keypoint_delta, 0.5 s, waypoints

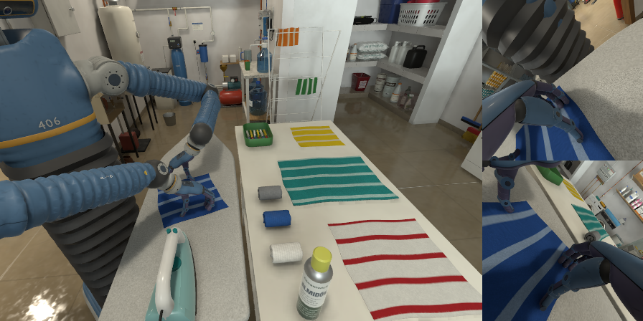R -193 620 615, 0 100 0, 88 -1 48, 77, tips 15 -5 142, 23 87 142, 6 87 142, -10 88 137. L -265 618 786, 0 100 0, 96 0 29, 62, tips 16 -6 144, 26 -82 143, 7 -83 143, -12 -80 139. Camera 1514, -2 55 83, 100 3 0

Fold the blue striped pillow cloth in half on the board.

R501504500501499503494500497t500500500i500502500m500502501r500500500 L500504500465500491536501513t505471501i502513502m500509502r500515501
